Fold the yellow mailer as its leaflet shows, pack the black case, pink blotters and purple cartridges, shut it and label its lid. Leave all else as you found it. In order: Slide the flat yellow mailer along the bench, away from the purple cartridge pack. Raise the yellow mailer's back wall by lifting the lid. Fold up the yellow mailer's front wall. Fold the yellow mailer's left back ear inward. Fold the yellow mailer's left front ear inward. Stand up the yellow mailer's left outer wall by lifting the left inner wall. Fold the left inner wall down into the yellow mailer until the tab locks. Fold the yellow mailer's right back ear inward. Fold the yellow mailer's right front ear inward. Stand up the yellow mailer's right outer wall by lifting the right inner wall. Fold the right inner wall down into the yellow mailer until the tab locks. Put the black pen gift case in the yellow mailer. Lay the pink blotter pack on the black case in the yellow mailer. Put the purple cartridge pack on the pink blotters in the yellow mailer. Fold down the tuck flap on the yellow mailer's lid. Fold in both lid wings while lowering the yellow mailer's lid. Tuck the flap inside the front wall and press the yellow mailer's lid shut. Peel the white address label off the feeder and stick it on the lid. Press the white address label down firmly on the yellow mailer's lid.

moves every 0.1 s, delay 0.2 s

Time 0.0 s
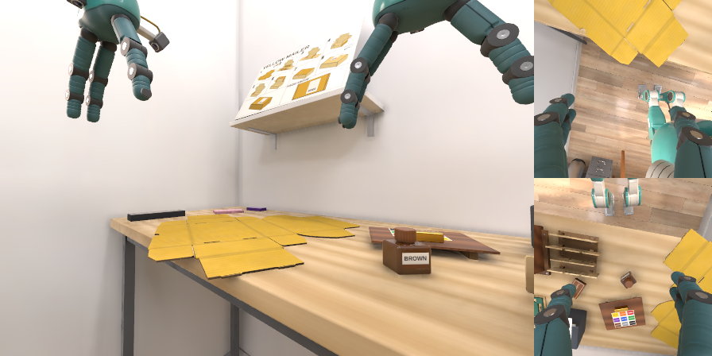C498 R540478306500600500413500550126t500425646i512574647m488574647e595432257 L449473318499600499586500449126t500575645i512426647m488426647e386431281 E531498

hold
R500498500e501503502 L500498500
R500492500e502506506 L500493499e498497503
R500486499e501505507 L500486499e497493506
R499480499e500499507 L500480500e497489507
R499475500501500499500e498494505 L500475500501500500500e498486507
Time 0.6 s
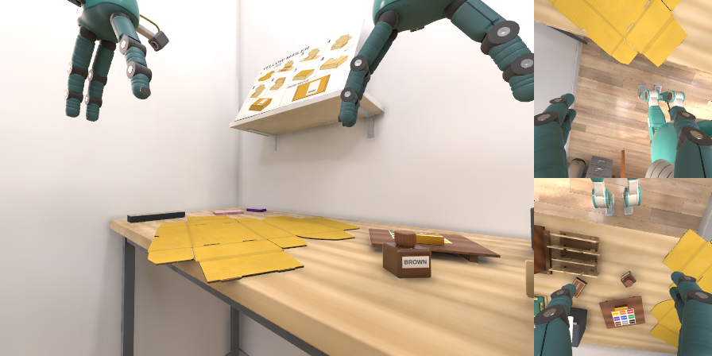C498 R539477305500600500413499550126t500425646i512574647m488574647e595436258 L449473317499600500586500449126t500575645i512426647m488426647e386432282 E531498

R500473500e497491504 L499473500e498484506
R500476499e497488502 L499476499e498483505
R500478500e497486500 L500479499500500500500e498482504
R500479500e497485499 L501479500e498483504
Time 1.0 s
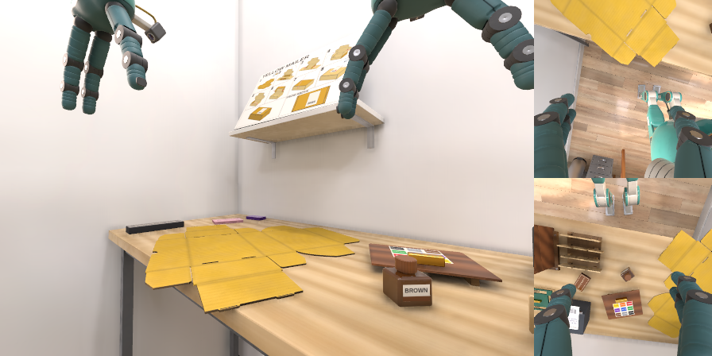C498 R539475304500600501413500550126t500425646i512574647m488574647e593441259 L448471316500600501586501449126t500575645i512426647m488426647e384435284 E531498

R500480500e497485499 L500480500e498484504
R500479499e497485498 L500480500e498485505
R499480499501500500500e496485498 L500480500e497485505
R499480499e496484497 L500481499501500500500e497486506
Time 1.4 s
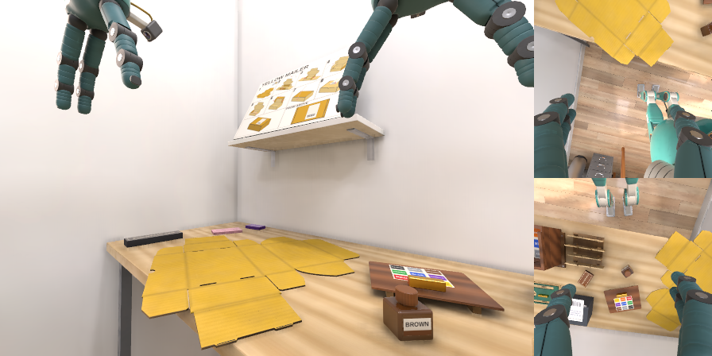C498 R538475303500600501413500550126t500425646i512574647m488574647e591444257 L447471315500600501586500449126t500575645i512426647m488426647e383437285 E531498

R500481500e495483496 L500481499e497487508
R500480500e494482495 L500480500e498489511
R500481500e493484495 L500480500e500495517
R500483500e492486494 L500482500499500500500e503504524
